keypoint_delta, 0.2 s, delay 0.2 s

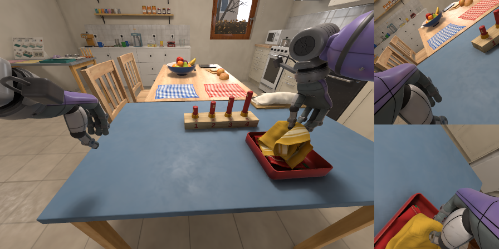R 327 231 322, -33 90 -28, 93 35 4, 0, tips 16 42 122, 22 56 125, 4 56 125, -13 52 122. L -205 193 228, 0 100 9, 6 9 -99, 25, tips 15 -27 124, 21 -67 125, 4 -67 125, -12 -67 122. Base. Camera 336, 0 57 82, 100 0 0

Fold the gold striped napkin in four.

R528521495466484510464489509t500508497i499493497m500497499r500500500 L500500500500500496499499505t500500501i500499500m500500500r500500500 B500500500
